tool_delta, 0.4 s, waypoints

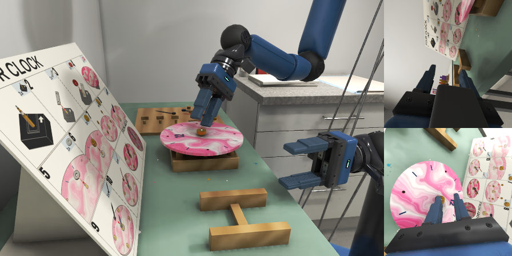R 27 206 605, -38 76 -52, -62 -63 -47, 29. L 182 237 430, -94 0 -33, 0 100 0, 60. Base. Camera 1157, 0 36 93, 100 -1 0

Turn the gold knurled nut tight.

R500502498515503420500 L500500500 B500500500
